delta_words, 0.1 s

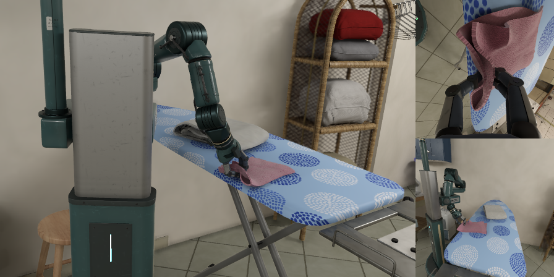R 123 457 1191, 44 82 37, 62 -57 53, 3, tips 0 -9 122, 10 9 123, -10 8 123. Camera 1385, 2 29 96, 100 -6 0

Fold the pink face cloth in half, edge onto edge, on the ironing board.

R right 4 up 12 away 3 tipnear 2 tipleft 2 close 3t500511495i500491496m500492497
